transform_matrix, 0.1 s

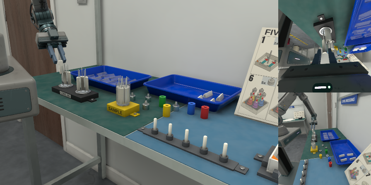R 331 259 126, 4 -72 -70, 100 5 1, 23. Base. Camera 71 -678 304, 53 79 -31, 83 -56 2
matrix: -0.026 0.999 0.039 0.331 0.697 0.046 -0.715 0.259 -0.716 0.008 -0.698 0.126; gripper: 0.023
base: 0.000 0.000 0.000

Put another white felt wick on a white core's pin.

matrix: -0.026 0.999 0.039 0.332 0.698 0.046 -0.715 0.258 -0.716 0.008 -0.698 0.128
